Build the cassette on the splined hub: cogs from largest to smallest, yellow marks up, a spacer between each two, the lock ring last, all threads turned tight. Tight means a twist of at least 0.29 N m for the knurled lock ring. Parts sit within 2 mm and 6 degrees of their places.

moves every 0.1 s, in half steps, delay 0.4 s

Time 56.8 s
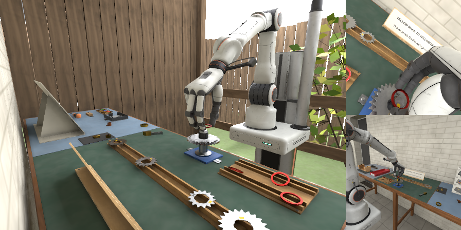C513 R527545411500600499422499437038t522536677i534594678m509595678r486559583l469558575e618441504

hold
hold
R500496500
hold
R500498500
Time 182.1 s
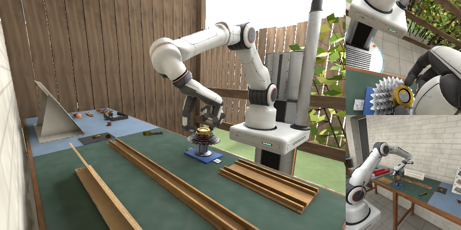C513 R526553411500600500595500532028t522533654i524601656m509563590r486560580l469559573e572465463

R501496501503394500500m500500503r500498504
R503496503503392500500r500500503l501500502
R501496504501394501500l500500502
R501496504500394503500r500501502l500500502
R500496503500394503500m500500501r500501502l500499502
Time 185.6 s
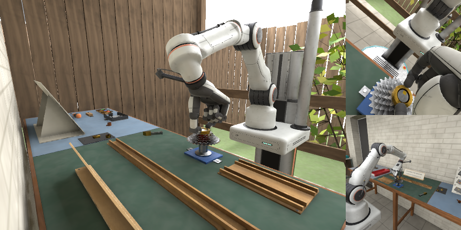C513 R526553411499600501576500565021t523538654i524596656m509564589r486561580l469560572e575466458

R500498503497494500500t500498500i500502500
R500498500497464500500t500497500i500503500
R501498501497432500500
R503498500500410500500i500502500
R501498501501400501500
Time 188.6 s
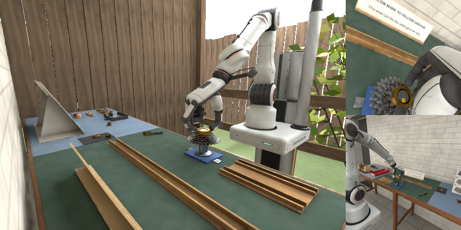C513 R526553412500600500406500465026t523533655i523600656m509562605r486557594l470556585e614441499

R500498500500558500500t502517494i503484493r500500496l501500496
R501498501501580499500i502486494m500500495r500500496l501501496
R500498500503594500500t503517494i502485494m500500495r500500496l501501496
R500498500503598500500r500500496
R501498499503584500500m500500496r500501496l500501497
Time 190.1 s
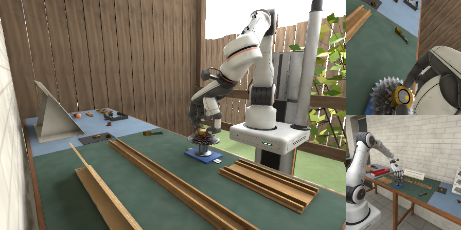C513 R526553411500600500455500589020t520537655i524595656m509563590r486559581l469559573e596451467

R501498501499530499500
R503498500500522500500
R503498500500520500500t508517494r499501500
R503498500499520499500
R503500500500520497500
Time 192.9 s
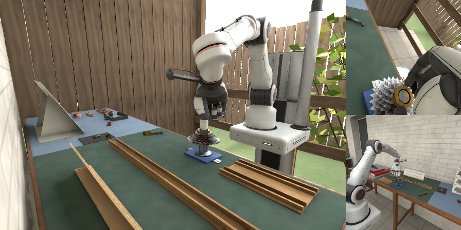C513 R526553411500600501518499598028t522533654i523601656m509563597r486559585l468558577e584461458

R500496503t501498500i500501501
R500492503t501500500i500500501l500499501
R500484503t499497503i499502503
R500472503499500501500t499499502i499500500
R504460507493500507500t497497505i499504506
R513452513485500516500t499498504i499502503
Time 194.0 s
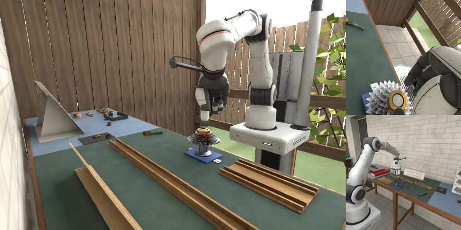C513 R526545412494600495518506598033t521529660i522605662m509562605r486557593l469555584e589455464

R516462518476502524500t502496505i500503505
R514472517479502521500t501495504i500502503
R513484513485500516500t500499502
R507494507492500509500t500501500
Rt500503499
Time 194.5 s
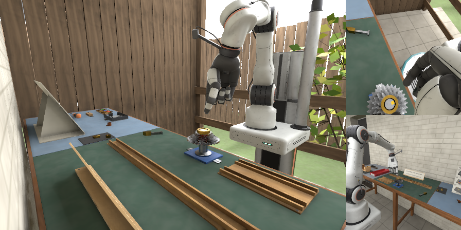C513 R530532415470591472513533593039t520525669i521608671m509562605r486557593l469555584e606444485

hold
hold
R500496503
hold
R499496504
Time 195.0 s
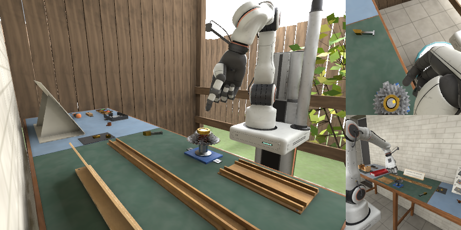C513 R532528417459582461508546588042t521523672i521610674m509562605r486557593l469555584e614441497

hold
hold
hold
hold
hold
hold
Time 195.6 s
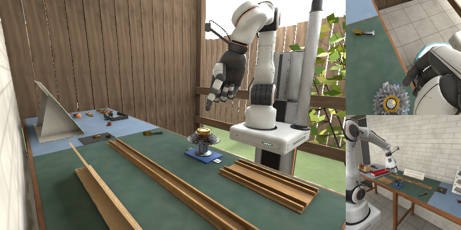C513 R531528417459583461509546588040t521524672i521610674m509562605r486557593l469555584e614441497

hold
hold
hold
hold
hold
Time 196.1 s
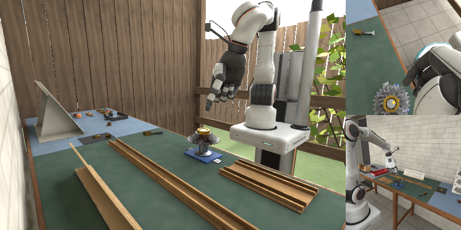C513 R531528417459583461509546588040t521524672i521610674m509562605r486557593l469555584e614441497

hold
hold
hold
hold
hold
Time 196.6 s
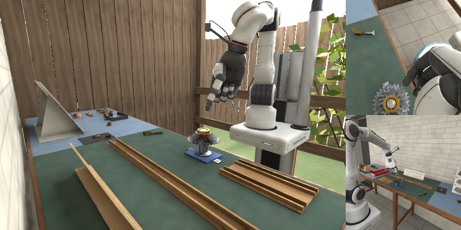C513 R531528417459583461509546588040t521524672i521610674m509562605r486557593l469555584e614441497

done
